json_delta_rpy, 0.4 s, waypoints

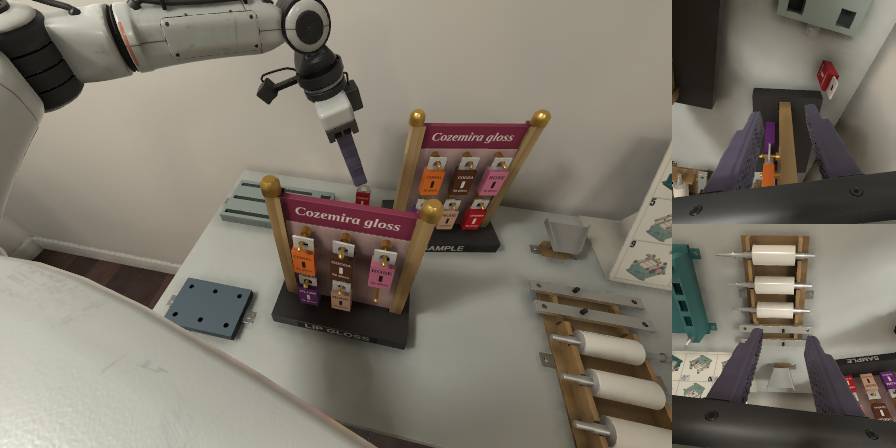R 406 -289 314, 26 4 -97, -14 99 0, 46. L 557 216 196, 19 -26 -95, 77 63 -2, 46. Base. Head 28 49. Camera 139 37 558, 58 31 -75, 47 -88 0

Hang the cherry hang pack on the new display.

{"right": {"position": {"x": 0.1, "y": 0.0, "z": 0.1}}, "left": {"position": {"x": 88.3, "y": 19.0, "z": -97.2}, "rotation": {"roll": -0.5, "pitch": -1.8, "yaw": -21.8}}}
